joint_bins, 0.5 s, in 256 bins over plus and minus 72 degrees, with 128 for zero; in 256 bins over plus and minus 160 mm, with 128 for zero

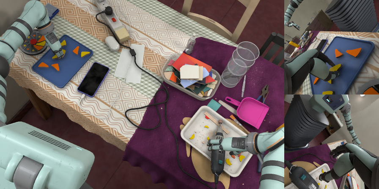R joints 101 69 -96 68 -61 103 40, 550 -275 171, 1 12 -99, -45 89 11, 61, tips 12 3 105, 18 76 105, 3 76 105. L joints 52 62 -25 44 145 -125 -68, 511 476 17, 0 0 -100, 14 99 -1, 7, tips 13 -24 104, 13 -52 105, 6 -37 58. Torso joints 170. Base. Camera 126 -202 1155, 38 23 -90, 63 -77 7

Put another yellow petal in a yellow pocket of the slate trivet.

128 128 128 128 128 128 128 194 128 128 128 128 128 128 128 128 128 128 129 128 130 130 127 130 0 128 128 128 128 128 128 128 128 128 128 128 128 128
